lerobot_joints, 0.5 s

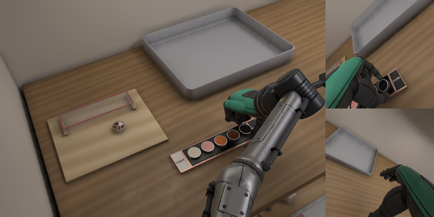R joints 153 17 -85 93 -82 97 -104, 464 44 1121, 0 0 -100, 100 0 0, 96, tips 15 -12 123, 21 106 124, 4 106 125, -13 107 122, -28 104 102. L joints -18 101 35 137 60 -69 71, 483 266 827, 0 1 -100, -99 -17 0, 19, tips 16 -24 125, 15 -70 125, 7 -45 63, -10 -43 56, -22 -42 51. Torso joints 115. Base. Camera 96 556 1360, 68 -17 -71, -29 -96 -4
{"right_j1.pos": 152.8, "right_j2.pos": 17.4, "right_j3.pos": -85.4, "right_j4.pos": 92.6, "right_j5.pos": -82.0, "right_j6.pos": 96.5, "right_j7.pos": -103.9, "right_grip.pos": 100, "right_thumb_x.pos": 14.9, "right_thumb_y.pos": -12.0, "right_thumb_z.pos": 123.1, "right_index_x.pos": 21.1, "right_index_y.pos": 105.6, "right_index_z.pos": 124.2, "right_middle_x.pos": 3.9, "right_middle_y.pos": 106.3, "right_middle_z.pos": 125.3, "right_ring_x.pos": -12.6, "right_ring_y.pos": 106.7, "right_ring_z.pos": 121.6, "right_little_x.pos": -28.2, "right_little_y.pos": 104.4, "right_little_z.pos": 102.2, "left_j1.pos": -17.6, "left_j2.pos": 100.5, "left_j3.pos": 35.2, "left_j4.pos": 137.2, "left_j5.pos": 60.1, "left_j6.pos": -68.5, "left_j7.pos": 71.4, "left_grip.pos": 20, "left_thumb_x.pos": 15.5, "left_thumb_y.pos": -23.8, "left_thumb_z.pos": 124.6, "left_index_x.pos": 15.4, "left_index_y.pos": -70.1, "left_index_z.pos": 125.4, "left_middle_x.pos": 6.8, "left_middle_y.pos": -45.1, "left_middle_z.pos": 62.8, "left_ring_x.pos": -10.0, "left_ring_y.pos": -43.1, "left_ring_z.pos": 55.7, "left_little_x.pos": -21.9, "left_little_y.pos": -41.7, "left_little_z.pos": 50.7, "t1.pos": 115.5, "forward.pos": 0.0, "left.pos": 0.0, "turn_left.pos": 0.0}

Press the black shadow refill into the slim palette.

{"right_j1.pos": 152.8, "right_j2.pos": 17.3, "right_j3.pos": -85.5, "right_j4.pos": 92.6, "right_j5.pos": -82.0, "right_j6.pos": 96.5, "right_j7.pos": -103.9, "right_grip.pos": 100, "right_thumb_x.pos": 14.9, "right_thumb_y.pos": -12.0, "right_thumb_z.pos": 123.1, "right_index_x.pos": 21.1, "right_index_y.pos": 105.6, "right_index_z.pos": 124.3, "right_middle_x.pos": 3.9, "right_middle_y.pos": 106.3, "right_middle_z.pos": 125.3, "right_ring_x.pos": -12.6, "right_ring_y.pos": 106.7, "right_ring_z.pos": 121.6, "right_little_x.pos": -28.2, "right_little_y.pos": 104.3, "right_little_z.pos": 102.2, "left_j1.pos": -17.8, "left_j2.pos": 104.7, "left_j3.pos": 36.4, "left_j4.pos": 132.0, "left_j5.pos": 63.8, "left_j6.pos": -65.8, "left_j7.pos": 69.8, "left_grip.pos": 23, "left_thumb_x.pos": 15.6, "left_thumb_y.pos": -22.0, "left_thumb_z.pos": 124.6, "left_index_x.pos": 15.4, "left_index_y.pos": -72.4, "left_index_z.pos": 125.4, "left_middle_x.pos": 6.2, "left_middle_y.pos": -43.6, "left_middle_z.pos": 73.2, "left_ring_x.pos": -9.9, "left_ring_y.pos": -41.0, "left_ring_z.pos": 63.1, "left_little_x.pos": -20.9, "left_little_y.pos": -39.1, "left_little_z.pos": 57.5, "t1.pos": 115.5, "forward.pos": 0.0, "left.pos": 0.0, "turn_left.pos": 0.0}
